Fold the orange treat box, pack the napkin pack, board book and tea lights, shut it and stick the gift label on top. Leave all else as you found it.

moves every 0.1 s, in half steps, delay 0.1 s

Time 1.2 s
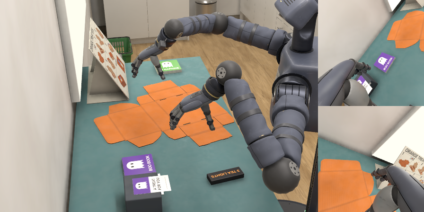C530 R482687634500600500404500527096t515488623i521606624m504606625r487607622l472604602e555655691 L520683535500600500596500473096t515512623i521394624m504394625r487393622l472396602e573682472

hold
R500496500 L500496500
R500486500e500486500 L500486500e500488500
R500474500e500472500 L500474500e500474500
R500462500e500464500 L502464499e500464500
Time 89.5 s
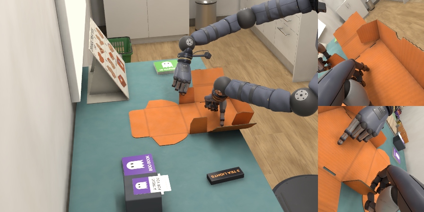C530 R515727667474596498506500400000t518537606i519552608m506543572r490540564l479539558e590663727 L552736635499600500514500401073t515514622i516395624m506456574r490459566l478461560e612679560

Rt503521486i505480484m500500497r500500497 Lt498494501i501514503
Rm500500497r500500497l501501498
Rm500500497r500500497l500500498
L503528495
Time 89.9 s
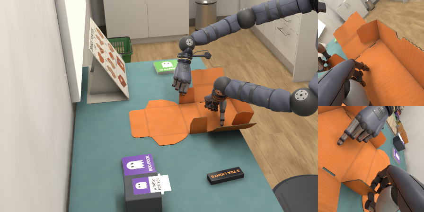C530 R515726667474596498506500400000t517538606i519552608m506544569r490540561l479540555e590663726 L552736635499600500514500401073t515514622i516394624m506456574r490459566l478461560e612679560

Rm500500497r500501497l500500498
R495504506
Rm500500497l500501498
R499500504
R506496505501500498500m500501498r499501499l500501499
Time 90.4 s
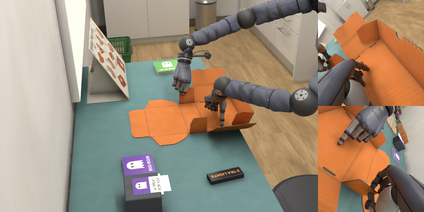C530 R515726667474596498506499400000t517538606i519552608m507544565r491541557l479540552e590663727 L552736635499600500514501401074t515514622i516395624m506456574r490459566l478461560e612679560

R512490507 L502528493
R521486508
R530484510502500499500i505479483r500501499l500501499e513486544 Li500514503
R538482509e515484548
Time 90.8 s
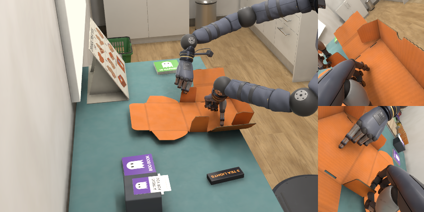C530 R518724668474597498506500400000t518538606i519552608m507545563r490542557l478541551e592663731 L552736635499600501514501401073t514514622i517395624m506456574r490459566l478461560e612679560

R547486504e519488549 Li498514503
R556494500e523492547
R560504497501502498500
R557514495501506498500 Lt500495501i496514503
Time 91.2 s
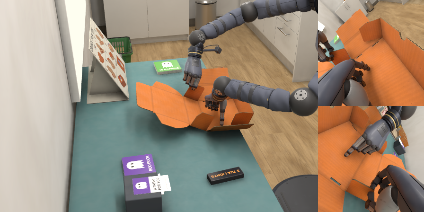C530 R527721669473596498506500400000t517538606i519552609m507545563r490542556l478542551e596660741 L552736635499600501513501401073t514513622i519395624m506456574r490459566l478461560e612679560

R551526495501512496500 Li496514503
R545534497501516496500 Lt501495501i496514503
R537538497499516498500 Li496514503
R526536496499512498500 Lt502495501i496514503
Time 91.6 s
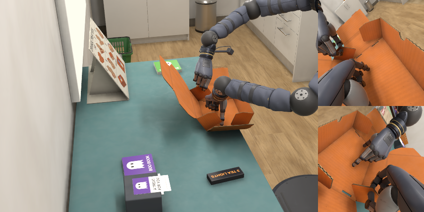C530 R538723668474596501497500400000t518538606i519552609m507545563r490542556l478542551e601660748 L552736635499600500513501401072t513513622i516395624m506456574r490459566l478461560e612679560

R516532497501508498500
R506526498 Lt502496501i499512503
R500522500 L501508489t502488504i502512503
L507468489t502477504i503520504m501500498r500500498l501500498
